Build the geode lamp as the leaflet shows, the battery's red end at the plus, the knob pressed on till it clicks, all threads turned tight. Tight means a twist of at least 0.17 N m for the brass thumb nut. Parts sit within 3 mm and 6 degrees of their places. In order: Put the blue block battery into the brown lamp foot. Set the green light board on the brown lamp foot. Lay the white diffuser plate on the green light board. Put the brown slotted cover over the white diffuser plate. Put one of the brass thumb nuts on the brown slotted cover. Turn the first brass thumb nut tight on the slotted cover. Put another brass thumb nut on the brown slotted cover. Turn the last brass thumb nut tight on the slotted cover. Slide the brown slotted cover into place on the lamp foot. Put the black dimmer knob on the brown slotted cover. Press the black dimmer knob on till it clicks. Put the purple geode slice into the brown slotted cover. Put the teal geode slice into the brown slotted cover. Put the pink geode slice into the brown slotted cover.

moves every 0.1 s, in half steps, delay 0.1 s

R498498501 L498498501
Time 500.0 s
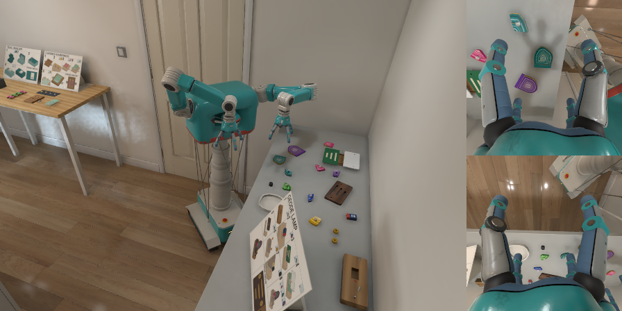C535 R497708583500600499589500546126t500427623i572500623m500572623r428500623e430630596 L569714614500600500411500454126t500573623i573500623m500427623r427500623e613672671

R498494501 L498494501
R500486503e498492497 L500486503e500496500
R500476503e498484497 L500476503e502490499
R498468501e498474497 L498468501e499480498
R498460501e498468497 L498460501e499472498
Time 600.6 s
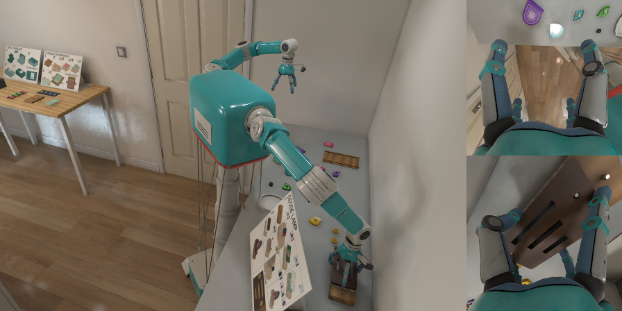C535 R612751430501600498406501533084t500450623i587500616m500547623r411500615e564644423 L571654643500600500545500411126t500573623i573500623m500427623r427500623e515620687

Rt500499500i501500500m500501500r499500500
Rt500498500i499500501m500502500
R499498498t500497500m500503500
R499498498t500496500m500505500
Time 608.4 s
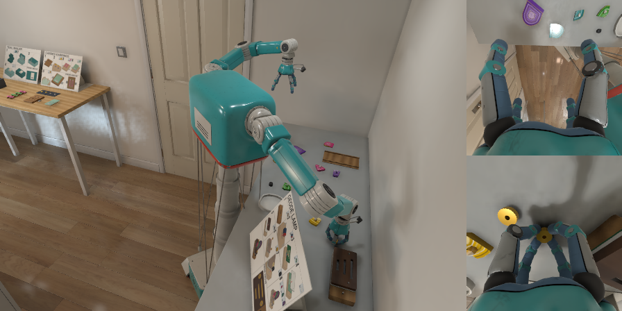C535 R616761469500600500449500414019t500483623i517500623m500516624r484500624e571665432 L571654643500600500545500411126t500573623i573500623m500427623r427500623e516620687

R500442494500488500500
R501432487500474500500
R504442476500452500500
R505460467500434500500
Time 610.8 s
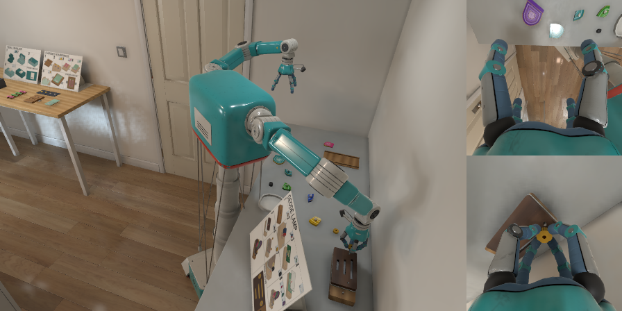C535 R621741445499600500595500468018t500484623i517500623m500515623r485500624e571639426 L571654643500600500545500411126t500573623i573500623m500427623r427500623e516620687

R500508500
R500508500
R500510500
R500510500
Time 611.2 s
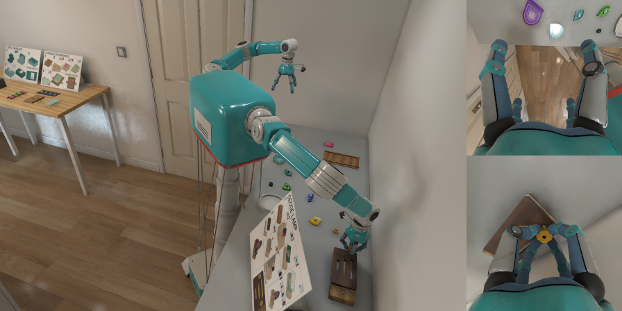C535 R622744445499600500595501468018t500484623i516500623m500515623r485500623e571641427 L571654643500600500545500411126t500573623i573500623m500427623r427500623e516620687

R499508498
R498508499
R498508501
R500506500
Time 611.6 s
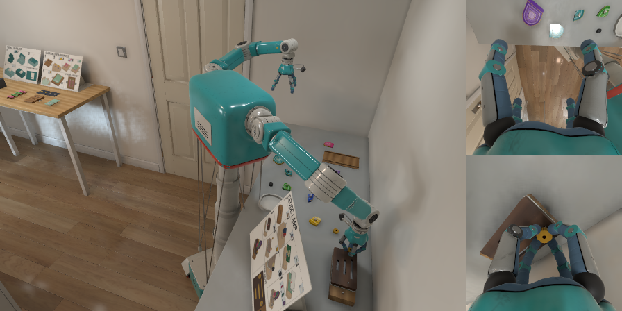C535 R621746445499600500595501468018t500484623i516500623m500515623r485500623e571644427 L571654643500600500545500411126t500573623i573500623m500427623r427500623e516620687

R499504498
R498504499
R498504501
R500502500
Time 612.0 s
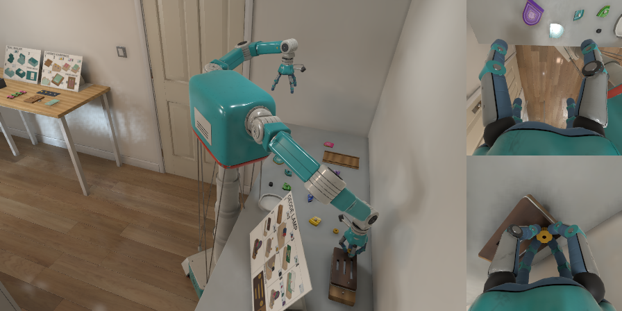C535 R622748445499600500595500468018t500484623i516500623m500515623r485500623e571645427 L571654643500600500545500411126t500573623i573500623m500427623r427500623e516620687

hold
R500498500499500498500
hold
R500498500500500500500t500514493i481499490m500480489r520499488
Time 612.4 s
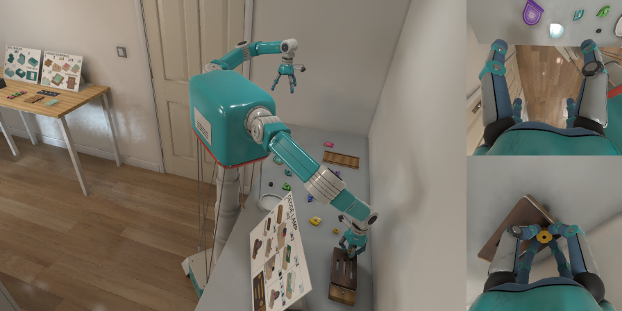C535 R622748445500600499595500468018t500484623i516500623m500515623r485500623e571646427 L570654643500600500545500411126t500573623i573500623m500427623r427500623e516620687

hold
hold
hold
hold
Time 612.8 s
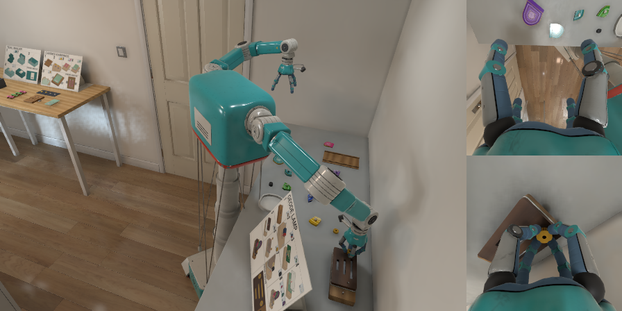C535 R622748445500600499595500468018t500484623i516500623m500515623r485500623e571646427 L570654643500600500545500411126t500573623i573500623m500427623r427500623e516620687

hold
R500498500500516500500
R500500500500534500500
R500500500500564500500
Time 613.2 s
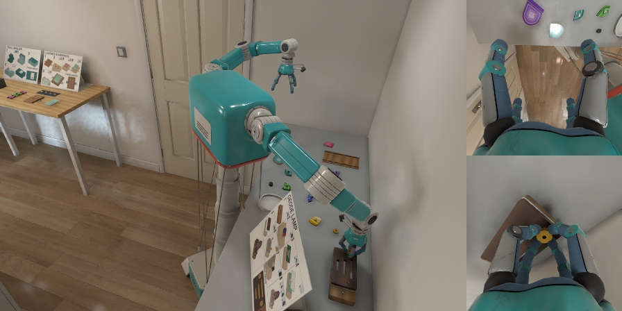C535 R622748445499600499592500460018t500484623i516500623m500515623r485500623e571646427 L570654643500600500545500411126t500573623i573500623m500427623r427500623e516620687

R499500498500590500500t500515492i481499489m500479487r521499487
R499500498500602500500t500516491i478499488m500477486r524499486
R500498500500604500500t500517490i477499486m500476485r524499485
R500498500500604500500i477499487r524499485
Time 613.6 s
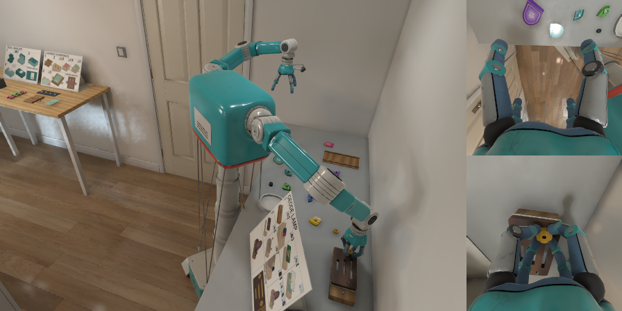C535 R621748445499600499547500412017t500484623i516500623m500515623r485500623e571646427 L570654643500600500545500411126t500573623i573500623m500427623r427500623e516620687

R500498500500604500500i478499487r524499485
R499498498500604500500i478499487r524499485
R501498498500604500500
R501498498500604500500
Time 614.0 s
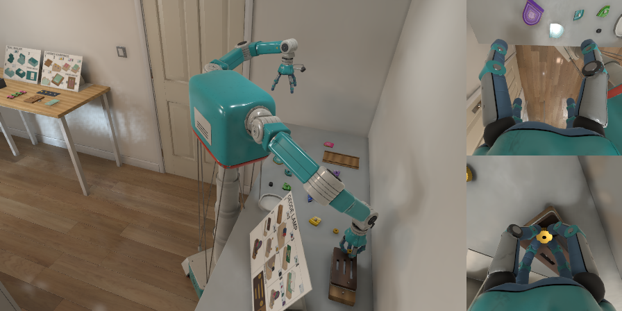C535 R621748445499600500472499404017t500484623i516500623m500515623r485500623e571647427 L570654643500600500545500411126t500573623i573500623m500427623r427500623e516620687

R499498498500598500500t500513494i483499491m500481490r519499490
R499498498500560500500t500504498i494500497m500493497r507500497
R499498498500522500500t500499500i501500500m500501500r499500500
Rt500498500i502500500m500502500r498500500
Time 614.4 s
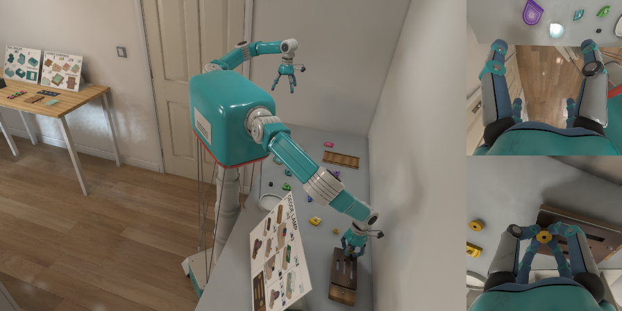C535 R622748445499600500425499434019t500483623i517500623m500516623r484500624e570647427 L570654643500600500545500411126t500573623i573500623m500427623r427500623e516620687

Rt500497500i503500500m500503500r497500500
Rt500496500i504500500m500504500r497500500
Rt500495500i504500500m500506500r494500499
Rt500497500i504500500
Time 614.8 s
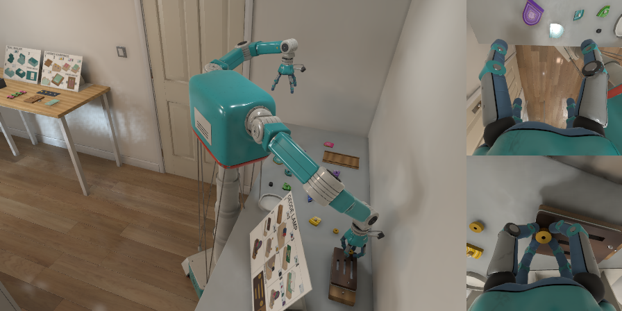C535 R622748445499600500424499434027t500479623i520500623m500519624r481500624e570647427 L571654643500600500545500411126t500573623i573500623m500427623r427500623e516620687

Rr497500500
R498498501
R498498501500492500500
R498498501500458500500
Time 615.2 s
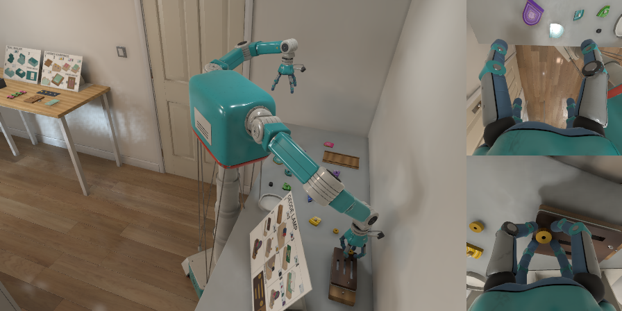C535 R622748445499600500425499434033t500477623i523500623m500523624r477500623e570647427 L571654643500600500545500411126t500573623i573500623m500427623r427500623e516620687

R500498500500422500500
R499498498499404498500
R498498499499400498500
R498498499500398500500
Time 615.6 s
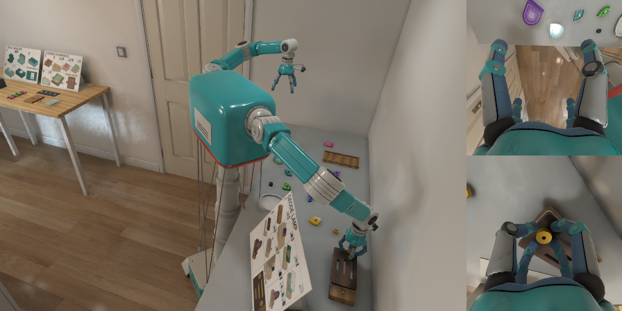C535 R622748445500600499474499404033t500477623i523500623m500523624r477500623e571647427 L571654643500600500545500411126t500573623i573500623m500427623r427500623e516620687

R500496500500400500500
R500498500500400500500
R498498501500400500500
R498498499500400500500
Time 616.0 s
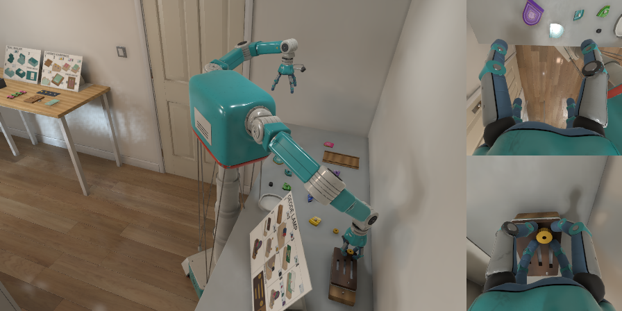C535 R622748445499600499547500412033t500477623i523500623m500523624r477500623e571646427 L571654643500600500545500411126t500573623i573500623m500427623r427500623e516620687

R499496498500398500500
R500498500500400500500
R498498501502400499500
R498498501502400499500
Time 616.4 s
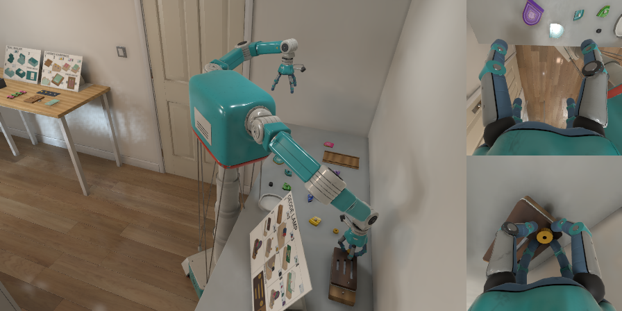C535 R622748445499600499595500469033t500477623i523500623m500523624r477500623e572646427 L571654643500600500545500411126t500573623i573500623m500427623r427500623e516620687

R499498498499406498500
R500498500499442498500
R498498501500480500500
hold
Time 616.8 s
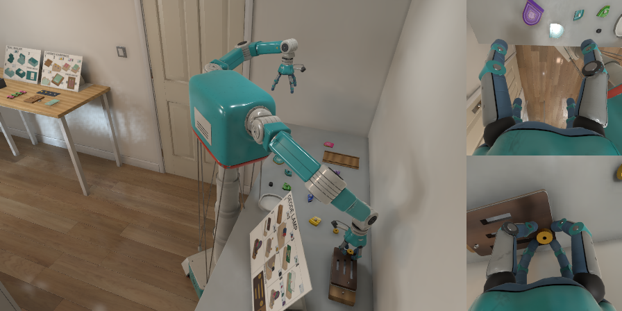C535 R622748445500600499597500522033t500477623i523500623m500523624r477500623e572645427 L570654643500600500545500411126t500573623i573500623m500427623r427500623e516620687

Rt500504500i496500500m500495500r505500500
Rt500505500m500494500r506500500
Rt500505500i496500500m500494499r506500499
Rt500505500i495500500m500494499r506500499
Rt500505500m500499500r506500500
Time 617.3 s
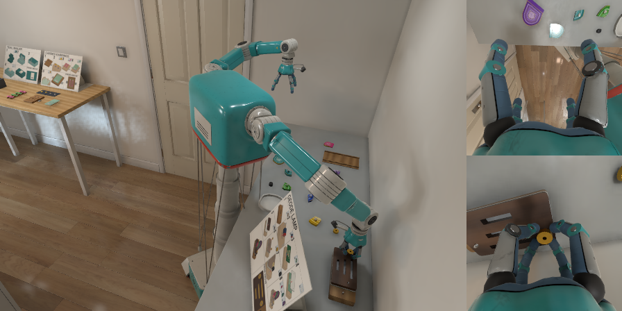C535 R622748445500600499598501522024t500482623i520500623m500519624r481500623e572645427 L571654643500600500545500411126t500573623i573500623m500427623r427500623e516620687

Rt500501500i495500500r501500500
Rt500505498i494500498m500492497r507500497
Rt500511494i485500492m500482491r516500491
Rt500515492i480500488m500476487r522500487
Rt500512493i484500491m500481490r518500490
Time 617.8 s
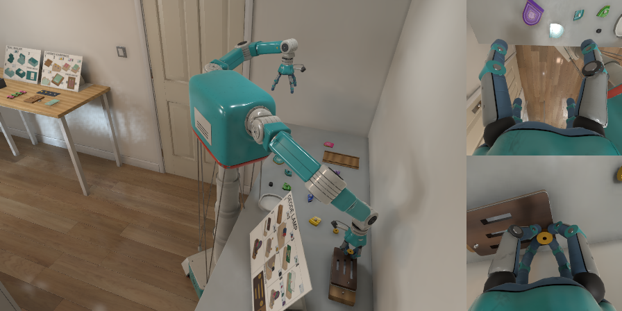C535 R622748445500600499598501522020t500484623i517500623m500518623r484500623e572645427 L571654643500600500545500411126t500573623i573500623m500427623r427500623e516620687

Rt500511494
hold
hold
R500496500500542500500
R499496498500584500500
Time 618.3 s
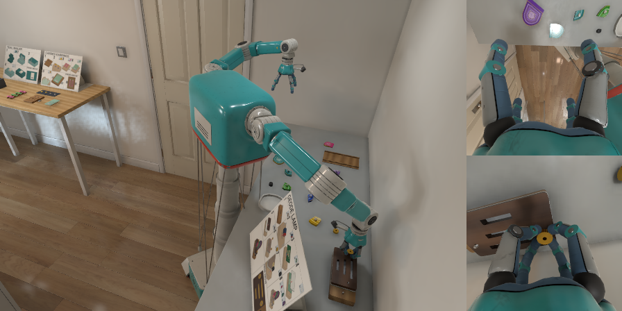C535 R622749445500600499598501522019t500485623i517500623m500517623r484500623e572646427 L571654643500600500545500411126t500573623i573500623m500427623r427500623e516620687

R499496498500598500500
R499496498500598500500
R499496498500600500500
R498496499500602500500
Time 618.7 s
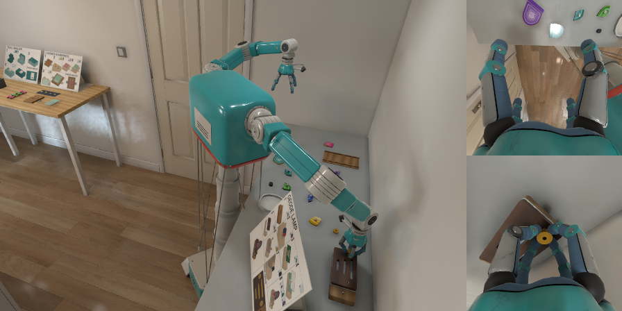C535 R622749445500600499590500456019t500484623i517500623m500517623r484500623e571646427 L571654643500600500545500411126t500573623i573500623m500427623r427500623e516620687

R496496499500600500500
R492496500501600502500t500513493i482500490m500480489r519500490
R490496501501600502500t500515492i480500488m500478487r521500488
R490496503500602500500t500516491i478500486m500476486r523500486e493502496
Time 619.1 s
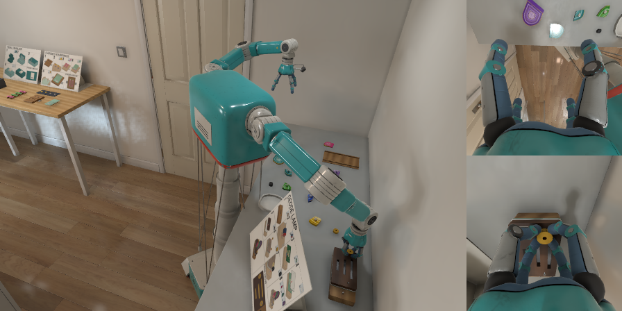C535 R621749445500600499535500406019t500484623i517500623m500517623r484500623e571646427 L571654643500600500545500411126t500573623i573500623m500427623r427500623e516620687

R492496502500600500500t500515492i480500488m500479488r520500488e495502497
R490494503500600500500t500511494i485500492m500483491r516500491e495500497
R490494503500600500500t500512494i484500492m500482491r517500491
R492496500500594500500t500509496i488500494m500487494r512500494
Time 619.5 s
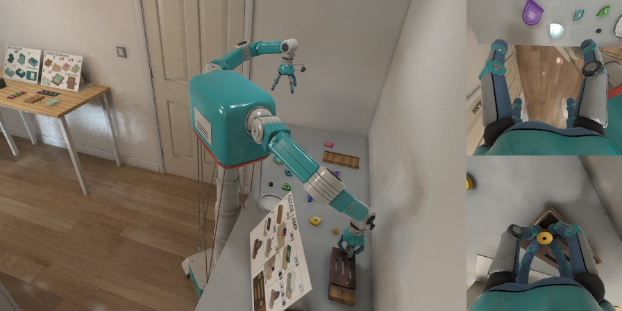C535 R620749446499600499461499408018t500484623i516500622m500516623r484500623e570646426 L571654643500600500545500411126t500573623i573500623m500427623r427500623e516620687

R496496499500560500500t500503498i496500498m500495498r504500498
Rt500499500i501500500m500501500r499500500
Rt500498500i502500500m500502500r498500500
Rt500498500i503500500m500503500r497500500
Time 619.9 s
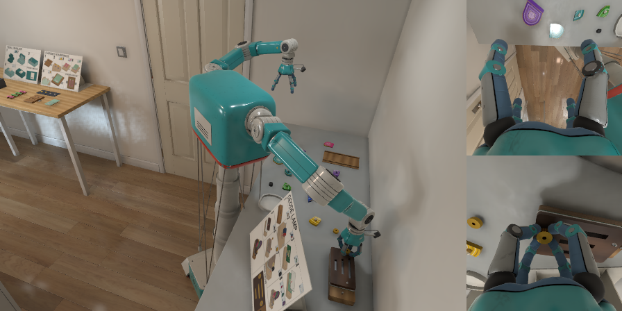C535 R619749446500600500425499434021t500483623i518500623m500517623r483500623e569646426 L571654643500600500545500411126t500573623i573500623m500427623r427500623e516620687

Rt500497500i504500500m500504500r497500500
Rt500496500i504500500m500504500r496500500
hold
Rm500502500r497500500
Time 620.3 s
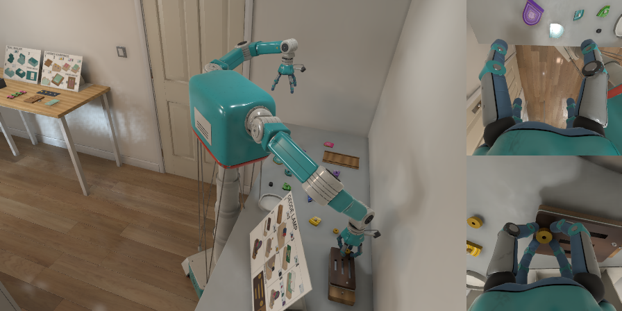C535 R619748446500600499425499434030t500478623i522500623m500521623r479500623e569646426 L570654643500600500545500411126t500573623i573500623m500427623r427500623e516620687

hold
R498496501500492500500
R498498501500454500500
R500498500500410500500
R500498500500390500500
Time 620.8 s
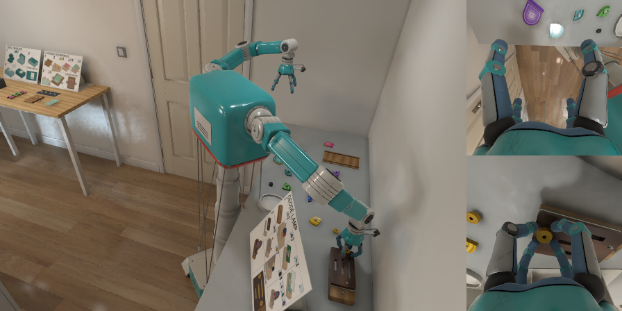C535 R619748446500600499435499424032t500477623i523500623m500523623r477500623e569646426 L570654643500600500545500411126t500573623i573500623m500427623r427500623e516620687

R499498498500388500500
R498498499500386500500
R498496501502388499500
R498496501502386499500
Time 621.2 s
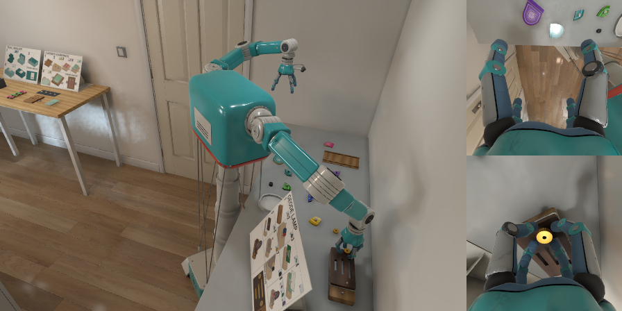C535 R619748446499600499514499401032t500477623i523500623m500523623r477500623e570645426 L571654643500600500545500411126t500573623i573500623m500427623r427500623e516620687

R500498500499386498500
R500498500499388498500
R498498499500386500500
R498498499500386500500
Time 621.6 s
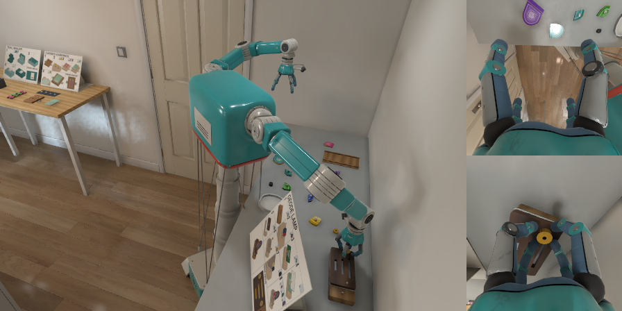C535 R619748446500600499584500445032t500477623i523500623m500523623r477500623e571644426 L571654643500600500545500411126t500573623i573500623m500427623r427500623e516620687

R499498498500394500500t500505500i497500501m500495500r504500500
R500498500500434500500t500506500i496500501r505500500
R500498500500476500500t500506500i495500500m500495500r505500500
Rt500506500i494500500m500494500r505500500
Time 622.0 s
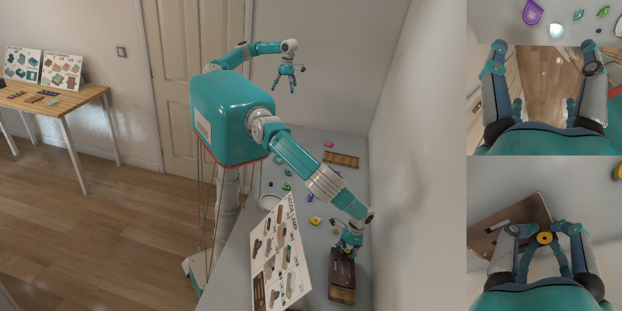C535 R619748446499600499599501513025t500481623i521500624m500520623r479500623e571644427 L570654643500600500545500411126t500573623i573500623m500427623r427500623e516620687

Rt500501500i494500500m500499500r505500500
Rt500500499i494500499r501500499
Rt500508496i491500495m500489495r510500495
Rt500515493i483500490m500480490r518500490
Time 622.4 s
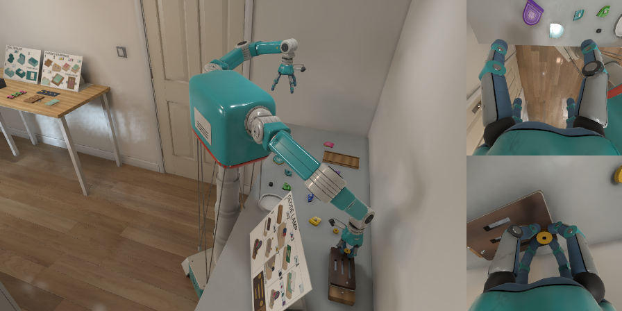C535 R619748446499600499599501515023t500483624i517500624m500519624r482500624e571644427 L570654643500600500545500411126t500573623i573500623m500427623r427500623e516620687

Rt500517491i480500488m500477487r522500488
hold
hold
R498496501500548500500t500516491i480500488m500478487r521500488
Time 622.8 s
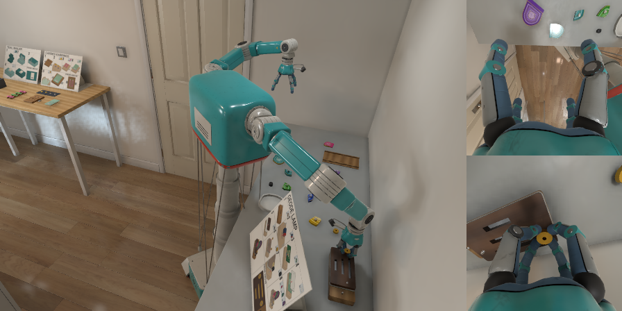C535 R619749446499600499599501515018t500485623i516500623m500517623r484500623e571644427 L571654643500600500545500411126t500573623i573500623m500427623r427500623e516620687

R498496501500598500500i479500488m500477487
R498496501500614500500t500517491i479500487r522500487
R498496499500616500500m500476486
R498496499500618500500i478500487r523500487
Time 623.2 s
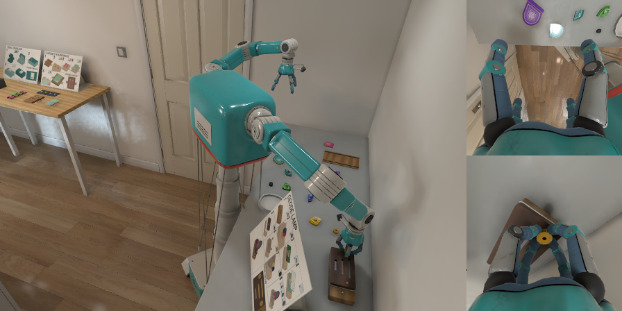C535 R619749446499600499586500449018t500485623i515500623m500517623r484500623e571644427 L571654643500600500545500411126t500573623i573500623m500427623r427500623e516620687

R498496499500618500500t500517490i478500486r523500486
R498496499500616500500
R498496499500616500500
R498496499501616502500
